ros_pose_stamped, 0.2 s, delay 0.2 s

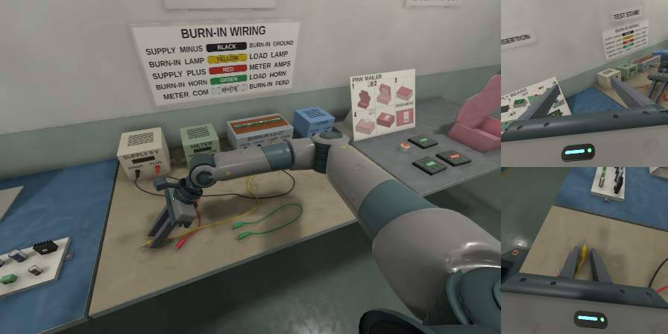R 517 113 20, -5 68 -74, 100 7 -1, 29. L 442 520 327, 91 -40 -7, -41 -90 -11, 128. Base. Head -22 40. Camera 133 -29 544, 71 -28 -65, -37 -93 0
right_pose: {position: {x: 0.5169, y: 0.1130, z: 0.0199}, orientation: {x: -0.636, y: -0.681, z: -0.245, w: 0.269}}
right_gripper: {position: 0.0287}
left_pose: {position: {x: 0.4422, y: 0.5203, z: 0.3268}, orientation: {x: 0.706, y: -0.192, z: 0.674, w: 0.103}}
left_gripper: {position: 0.1280}
base: {forward: 0.0000, left: 0.0000, turn_left: 0.000}
head: {pan: -0.381, tilt: 0.701}

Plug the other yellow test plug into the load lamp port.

right_pose: {position: {x: 0.5173, y: 0.1129, z: 0.0179}, orientation: {x: -0.635, y: -0.682, z: -0.247, w: 0.265}}
right_gripper: {position: 0.0000}
left_pose: {position: {x: 0.4422, y: 0.5203, z: 0.3269}, orientation: {x: 0.706, y: -0.193, z: 0.674, w: 0.103}}
